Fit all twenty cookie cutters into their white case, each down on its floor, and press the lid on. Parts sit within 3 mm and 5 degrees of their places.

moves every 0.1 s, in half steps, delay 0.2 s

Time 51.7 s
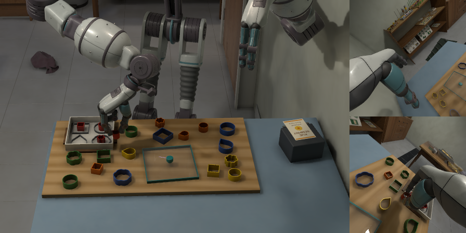C535 R452799649500600501402500481008t522537653i524577655m509555582e391708716 L558698611499600499526501597119t521513652i530370654m506370654e613723701

R425498517504560501500e487464500
R425502517504560501500e486476503
R427502514503558501500e483480506
R438498510503550501500e482488508
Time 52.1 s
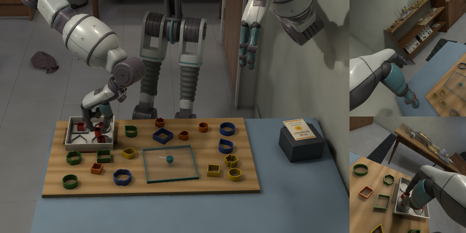C535 R436799652500600501403500523008t522537653i524577655m509555582e388698715 L558698611499600499526501597119t521513652i530370654m506370654e613723701

R451504512502540499500
R467514509502528499500
R480520503502516499500
R492530501503508501500
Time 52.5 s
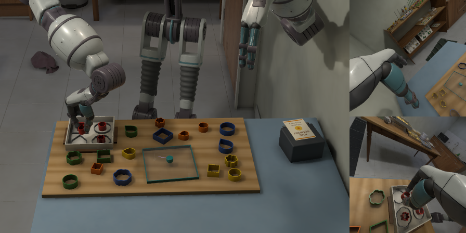C535 R423799655500600501417499556008t522537653i524577655m509555582e384696717 L558698610499600499526501597119t521513652i530370654m506370654e613723701

R498530501
R500518500
Rt502506499m500501499
hold
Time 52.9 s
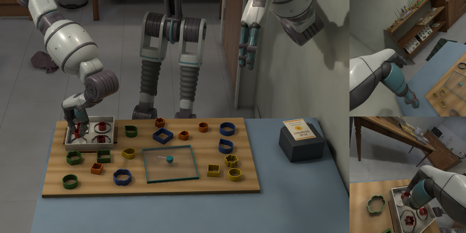C535 R420804656499600503422498563008t522537653i524577655m509555582e384700717 L558698611499600499526501597119t521513652i530370654m506370654e613723701

R500500500
hold
R499502498501496497500
R497502499501492496500
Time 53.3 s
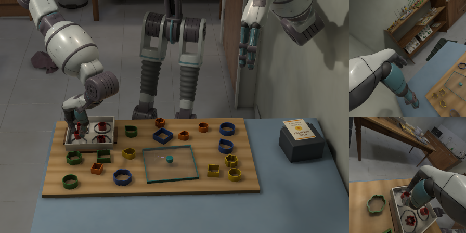C535 R420805656499600502422498563009t523537653i524577655m509556581e384700717 L558698611499600499526501597119t521513652i530370654m506370654e613723701

R498502501501494497500
hold
R500506500
R499510498
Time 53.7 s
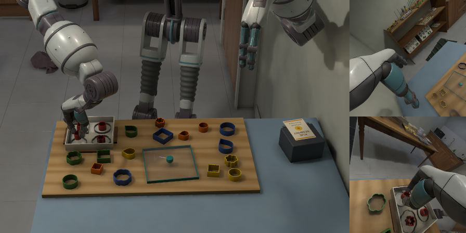C535 R420806656501600503420499560009t523537653i524577655m509556581e384700718 L558698610499600499526501597119t521513652i530370654m506370654e613723701

R502512499
R502512499
R500512500
R498512501
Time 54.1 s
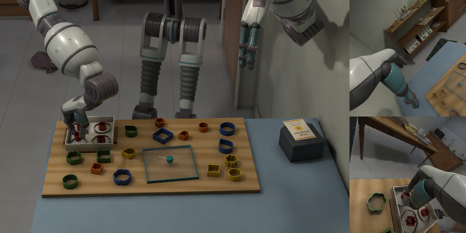C535 R420807656501600504420499560009t523537653i524577655m509556581e384701717 L558698610499600499526501597119t521513652i530370654m506370654e613723701

R500510500
R500510500
R500512500
R500512500
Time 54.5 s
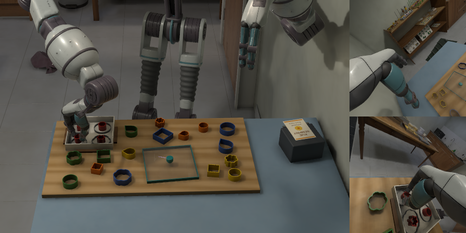C535 R420810656501600503420499560009t523537653i524577655m509556581e385703717 L558698611499600499526501597119t521513652i530370654m506370654e613723701

hold
R500502500
hold
hold
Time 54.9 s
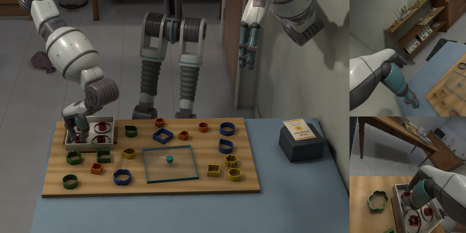C535 R420812656501600504420499560009t523537653i524577655m509556581e386704717 L558698610499600499526501597119t521513652i530370654m506370654e613723701

R500500500504504499500
R499500498506508498500
R501500497504508499500
hold
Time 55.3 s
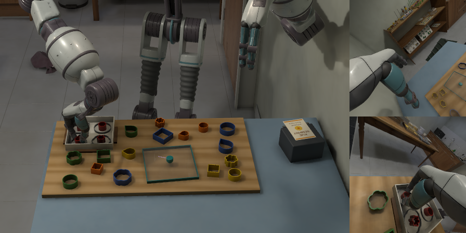C535 R420812656501600504420498561009t523537653i524577655m509556581e386704717 L558698611499600499526501597119t521513652i530370654m506370654e613723701

hold
R501500502
Rt500505499i500495499
Rt500502500i500498500
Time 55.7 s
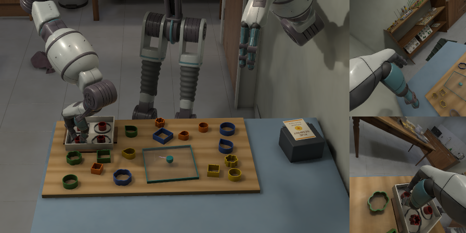C535 R420812655502600506423498563009t523537653i524577655m509556581e387705717 L558698610499600499526501597119t521513652i530370654m506370654e613723701

Rt500499500i500501500
hold
Rt500499500i500501500
Rt500499500i500501500
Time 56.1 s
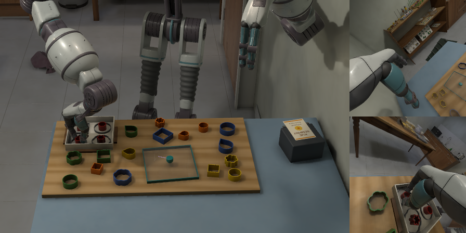C535 R420812656502600506423498563010t522536654i524578656m509556581e387705717 L558698611499600499526501597119t521513652i530370654m506370654e613723701

Rt501497500i500503500
Rt500496500i499505500m500500502
Ri499504499
Rt499500499m500497506
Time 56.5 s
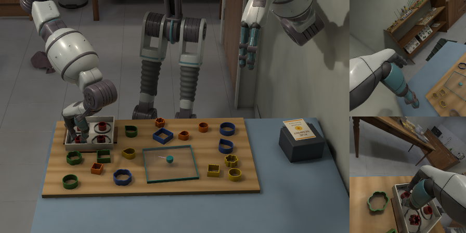C535 R420812656502600506423498563012t523535654i524579656m509556581e387705717 L558698611499600499526501597119t521513652i530370654m506370654e613723701

Rm500499505
Rt499501500m500500503
Rm500500503
Rm500500503
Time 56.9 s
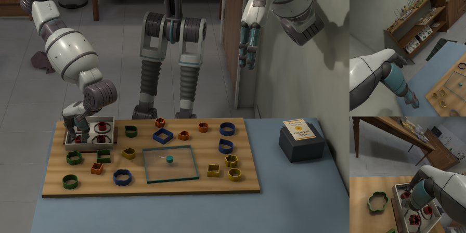C535 R420812656502600506423498563015t522533653i523583655m509553586e387705717 L558698610499600499526501597119t521513652i530370654m506370654e613723701

hold
Rm500500503
Rm500500503
R500498500t500498500i500501500
R500482500t500494500i499505500m500501502
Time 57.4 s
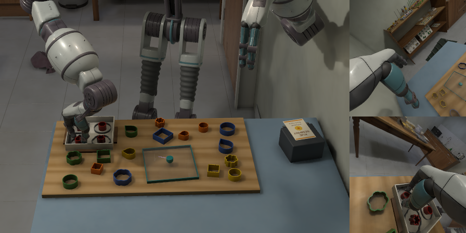C535 R420812656502600506423498563015t522533653i523584655m509554590e387705717 L558698611499600499526501597119t521513652i530370654m506370654e613723701

R500462500t500491500i499508500
R504452501500498500500
R514456504502494499500
R532462508502486499500
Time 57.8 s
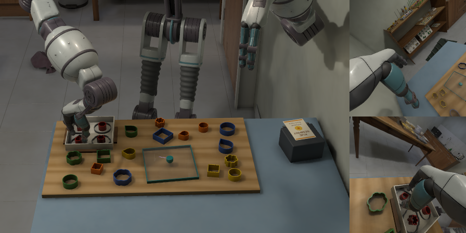C535 R420808655502600506423498563023t521528654i522588655m509554593e386703717 L558698610499600499526501597119t521513652i530370654m506370654e613723701

R554468509500480500500e518458483
R577484516500472500500e535454473
R592492517500464500500e545466472
R601500523500462500500e547486476
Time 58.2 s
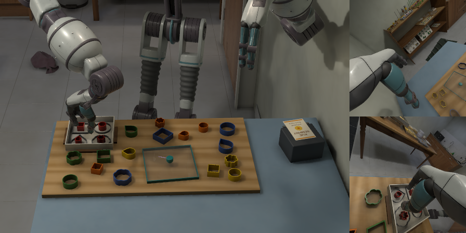C535 R427800657502600506417498556029t521524653i522592655m509555593e386697716 L558698611500600499526501597119t521513652i530370654m506370654e613723701

R600500521499462498500
R600500521499462498500
R600500521499460498500
R600498521499460498500
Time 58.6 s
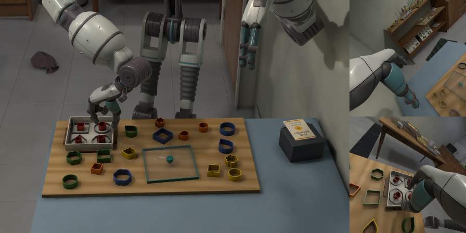C535 R446799661500600506406498533029t521524653i522592655m509555593e396692710 L558698610499600499526501597119t521513652i530370654m506370654e613723701

R600500521499462498500
R600500521499462498500
R600500521497462499500
R600500521497462499500e556508485
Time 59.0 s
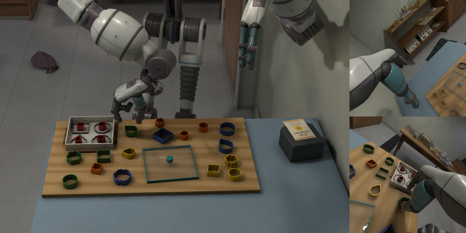C535 R467799665500600505400500505029t521524653i522592655m509555593e407691706 L558698610500600499526501597119t521513652i530370654m506370654e613723701

R601500523497460499500e557512487
R599500524499460498500e558512489
R600498521497462497500e549532496
R600500521497462497500e535568505
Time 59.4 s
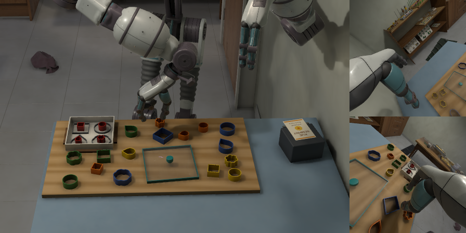C535 R488799670499600504403500477029t521524653i522592655m509555593e420692702 L558698611500600499526501597119t521513652i530370654m506370654e613723701

R601504523497462499500e531592511
R598502522497462499500e534594514
R596500521497462497500e535588518
R584500516497468497500e530580520
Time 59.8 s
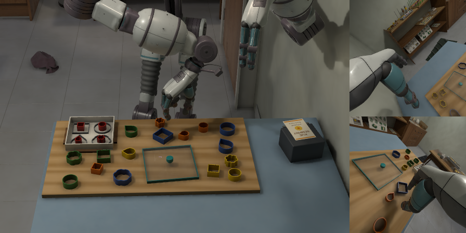C535 R509799674499600503413500451029t521524653i522592655m509555593e429703702 L558698611499600499526501597119t521513652i530370654m506370654e613723701

R566504514496474499500e524572521
R543520509497482499500e518568523
R527534504497490499500e511566526
R511546501499496498500e503566528
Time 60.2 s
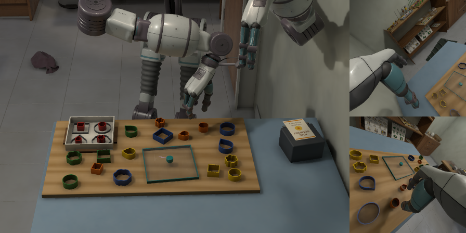C535 R526799677499600502427500432029t521524653i522592655m509555593e436720706 L558698611499600499526501597119t521513652i530370654m506370654e613723701

R505544503499498498500e499562528
R500528500e496540518
hold
hold
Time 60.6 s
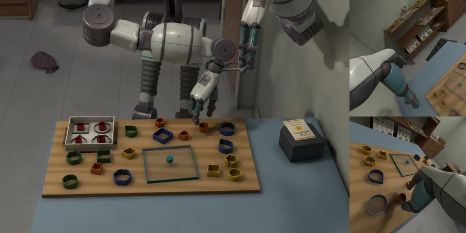C535 R530807678499600501430501428029t521524653i522592655m509555593e438733711 L558698610499600499526501597119t521513652i530370654m506370654e613723701

hold
R499512498498500501500e501512508
R501522497e501526515
R501526497e501532516
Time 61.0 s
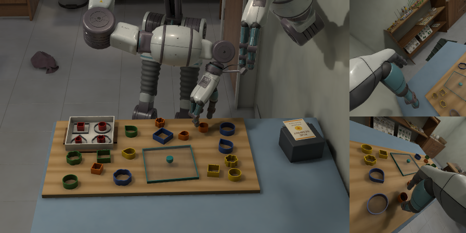C535 R530808678500600501430500428029t521524653i522592655m509555593e438735712 L558698611499600499526501597119t521513652i530370654m506370654e613723701

R500524500e499530515
R500514500e497516509
Re497506505
hold
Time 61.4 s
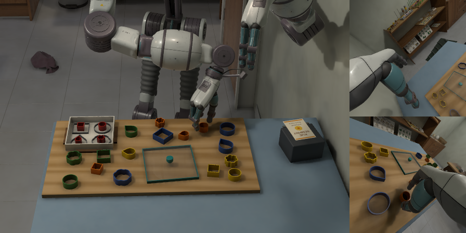C535 R530812678499600500430500428029t521524653i522592655m509555593e438740715 L558698610499600499526501597119t521513652i530370654m506370654e613723701

R500500500
Rt500504500i500498500
Rt500507500i501495500
hold
Rt500505500i501495500
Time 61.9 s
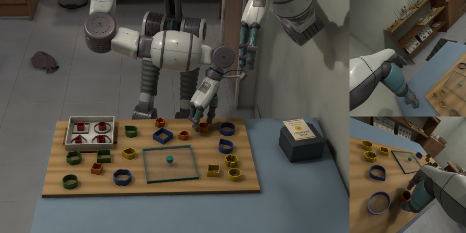C535 R530813678499600500431500428028t522525653i522591655m509555593e438741716 L558698611499600499526501597119t521513652i530370654m506370654e613723701

Rt500504500i500495500
Rt500504500
Rt500502499i500498499m500500499
Rt500505499i500495499m500500496
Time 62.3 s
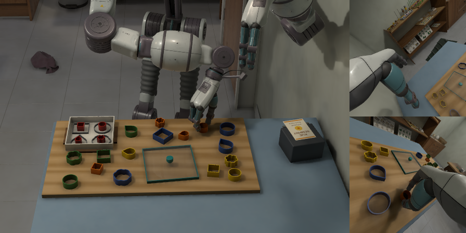C535 R530813678499600500431500428018t522531654i523586655m509555593e438741716 L558698611499600499526501597119t521513652i530370654m506370654e613723701

hold
Rt500506499i501495499m500500496
Rt500506499i501494499m500500496
Rm500500496
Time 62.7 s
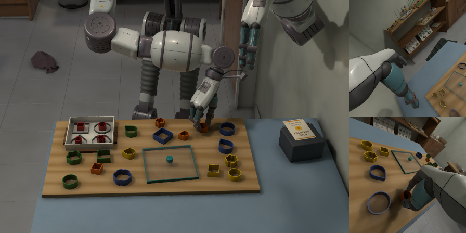C535 R530813678499600500431500428017t522532653i523585655m509555590e438741716 L558698610499600499526501597119t521513652i530370654m506370654e613723701

Rm500500496
R500496500
R500480500m500500496
R498462501
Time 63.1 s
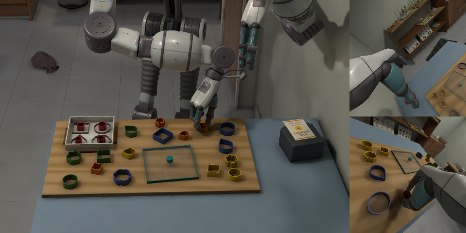C535 R530813678499600500431500428017t521532653i523584655m509555585e438741716 L558698611499600499526501597119t521513652i530370654m506370654e613723701

R494454500500498500500
R483454499
R462456500500498500500e456482496
R439460500500496500500e433462489
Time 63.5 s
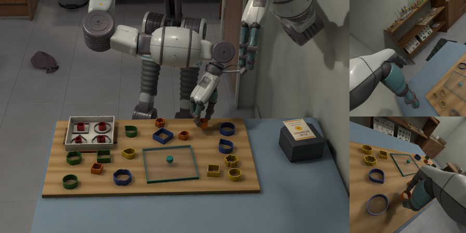C535 R530807678499600500431500428017t521532653i523584655m509555581e437738714 L558698610499600499526501597119t521513652i530370654m506370654e613723701

R411476498500494500500e411426479
R392488498500492500500e400392472
R381498498503494501500e394398487
R380502500503494501500e391430507
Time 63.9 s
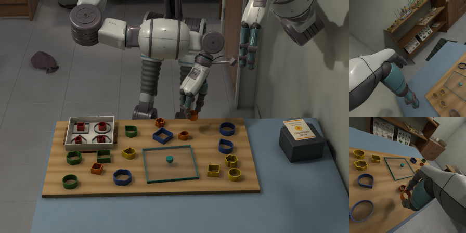C535 R519799678500600499433499426017t521532653i523584655m509555581e425729711 L558698611499600499526501597119t521513652i530370654m506370654e613723701

R382502500502492499500e387450523
R382502500502492499500e396434522
R381498498503492501500e401430527
R383498497501494502500e401444540
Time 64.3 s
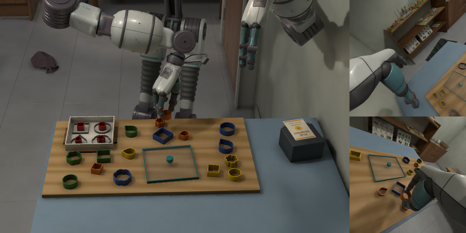C535 R494799678500600499437499422017t521532653i523584655m509555581e402713712 L558698610499600499526501597119t521513652i530370654m506370654e613723701

R382502502503494501500e397464552
R384498499500492500500
R382500500500492500500
R386500498500494500500
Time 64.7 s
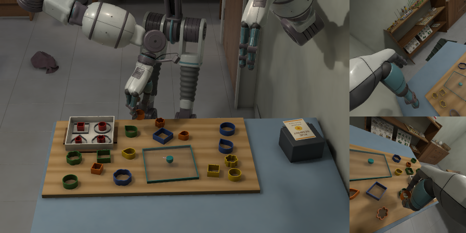C535 R470799678499600500441499419017t521532653i523584655m509555581e381702720 L558698610499600499526501597119t521513652i530370654m506370654e613723701

R400500498502494499500
R423502498
R449512498501496502500
R470524499
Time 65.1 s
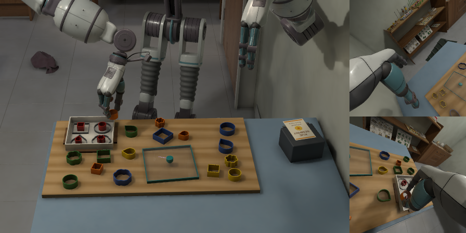C535 R447799677500600500446500416017t521532653i523584655m509555581e362696733 L558698611499600499526501597119t521513652i530370654m506370654e613723701

R485530499
R494528500
R498518501
hold
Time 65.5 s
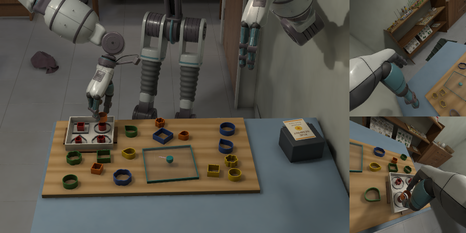C535 R439803677499600501447500415017t521532653i523584655m509555581e358696738 L558698611499600499526501597119t521513652i530370654m506370654e613723701

hold
hold
hold
R499502498499500498500
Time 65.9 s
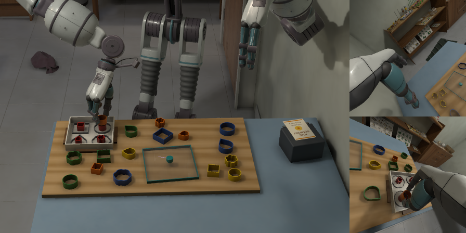C535 R438805678499600501447500415017t521532653i523584655m509555581e358697738 L558698611499600499526501597119t521513652i530370654m506370654e613723701

R499502498497502499500
R499504498
R502504499
R500508500
R500510500
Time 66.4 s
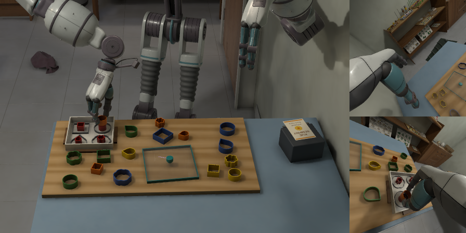C535 R438806677500600499446499416017t521532653i523584655m509555581e358698738 L558698611499600499526501597119t521513652i530370654m506370654e613723701

R500512500
R500510500
R500510500
R500510500
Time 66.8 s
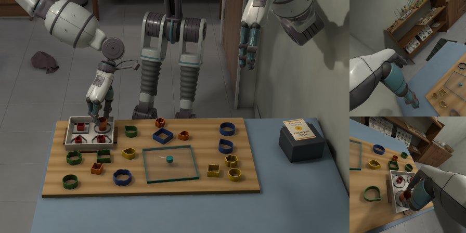C535 R439807677499600499446499416017t521532653i523584655m509555581e359699738 L558698610499600499526501597119t521513652i530370654m506370654e613723701

R500510500
R500512500
R500512500
R500510500
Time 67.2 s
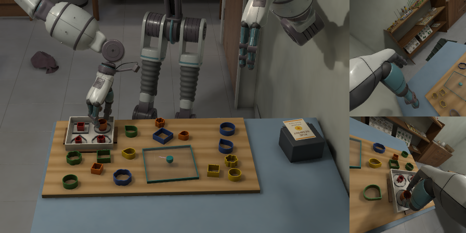C535 R438810677499600499446499416017t521532653i523584655m509555581e359700738 L558698611499600499526501597119t521513652i530370654m506370654e613723701

R500506500
hold
hold
hold
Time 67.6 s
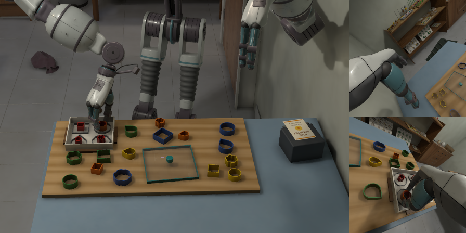C535 R438812677499600499446499416017t521532653i523584655m509555581e359702738 L558698610499600499526501597119t521513652i530370654m506370654e613723701

Rt500503499i500497499
Rt500499500i500499500
Ri500501500
hold
Rt500499500i500501500
Ri500501500
Rt500496500i499504500
Rt500497500i500503500
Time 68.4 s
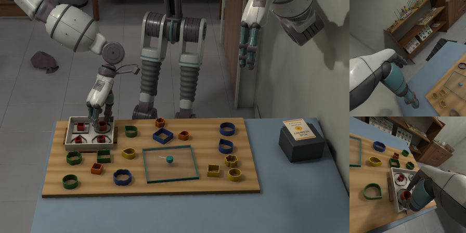C535 R438812677499600499446499416019t521531653i523586655m509555581e359702738 L558698611499600499526501597119t521513652i530370654m506370654e613723701

Rt500497500i500501500m500499505
Rm500500507
Rm500500508
Rm499500506
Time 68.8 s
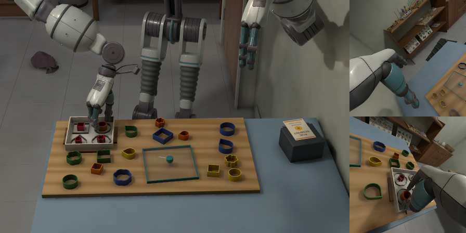C535 R438812677499600499446499416024t521527653i522589655m509554584e359702738 L558698611499600499526501597119t521513652i530370654m506370654e613723701

Rm499500504
Rm500500503
hold
R500490500t500499500i499502500e501486496
R500470500e496476499
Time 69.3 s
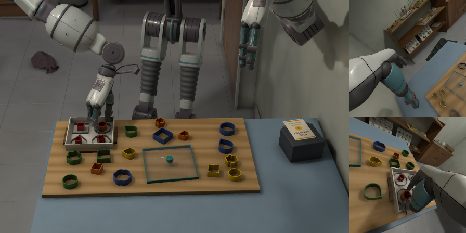C535 R438812677499600499446499416024t521527653i522588655m508554592e359702738 L558698611499600499526501597119t521513652i530370654m506370654e613723701

R504456501e494472500
R509454503
R525460506502502499500
R546464506502506499500
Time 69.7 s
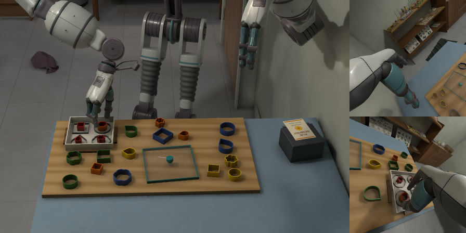C535 R439807677500600499446499416025t521526653i522590655m509554593e359698738 L558697610499600499526501597119t521513652i530370654m506370654e613723701

R571476510500508500500
R593490513501510502500
R606498515501512502500
R613500515502514499500
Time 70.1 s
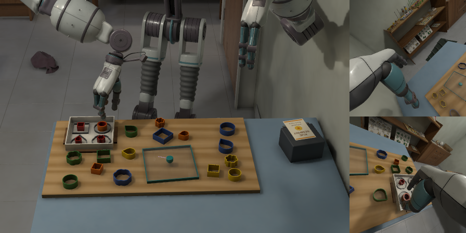C535 R447799679500600499443500418025t521526653i522590655m509554593e363697733 L558698611500600499526501597119t521513652i530370654m506370654e613723701

R611500517502514499500
R609500516500512500500e603528442
R598500515500510500500e607498441
R582500512500510500500e592490452
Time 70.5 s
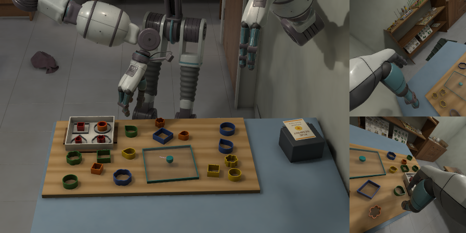C535 R470799682500600500436500423025t521526653i522590655m509554593e381705720 L558698610500600499526501597119t521513652i530370654m506370654e613723701

R561508507500508500500
R541528507
R520540504502502499500
R509544501
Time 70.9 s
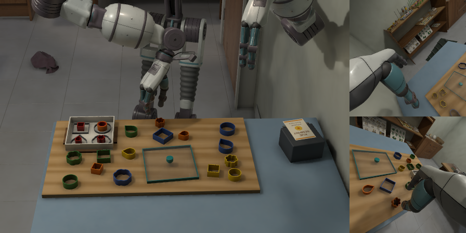C535 R488799684500600500431500428026t521526653i522590655m509554593e400705711 L558698610499600499526501597119t521513652i530370654m506370654e613723701

R502536499
hold
hold
hold
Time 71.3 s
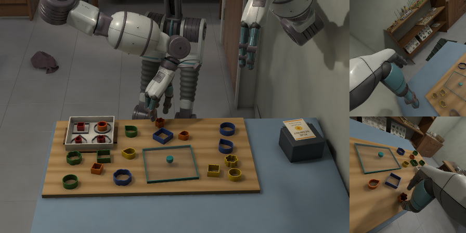C535 R490808685500600501430501429026t521526653i522590655m509554593e404711710 L558698610500600499526501597119t521513652i530370654m506370654e613723701

hold
R500512500
R502522499498502501500
R502526499
